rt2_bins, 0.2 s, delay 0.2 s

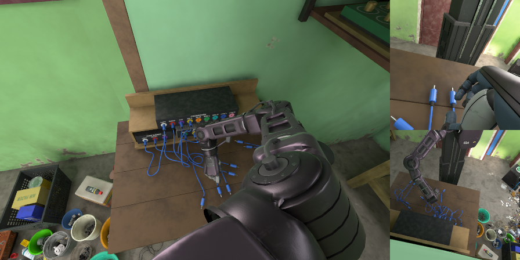R 244 -309 51, -30 -25 -92, -65 76 0, 10, tips 14 24 91, 14 56 91, 5 37 63, -8 34 56, -18 32 50. Base. Head -41 54. Camera 106 -54 744, 45 -38 -81, -65 -76 0

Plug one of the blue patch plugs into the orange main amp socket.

0 128 129 128 128 128 128 222 128 128 128 128 128 128 128 128 128 128 128 128 128 128 128 127 120 128 128 128
